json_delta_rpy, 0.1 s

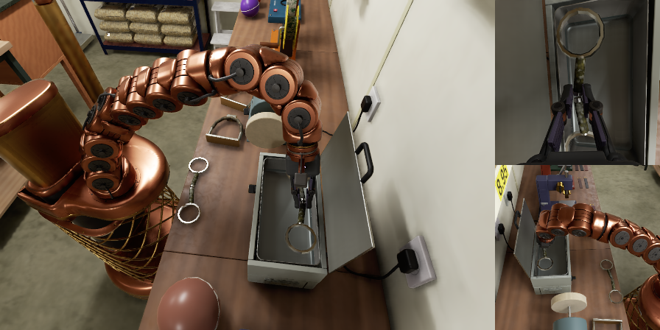R 710 13 176, 25 -33 -91, -96 -23 -18, 14. Camera 690 -316 714, -21 57 -80, 94 35 0

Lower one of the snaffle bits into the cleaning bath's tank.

{"arm": {"position": {"x": 0.1, "y": 0.1, "z": -15.0}, "rotation": {"roll": 0.2, "pitch": 0.1, "yaw": -0.3}, "grip": 0.00}}
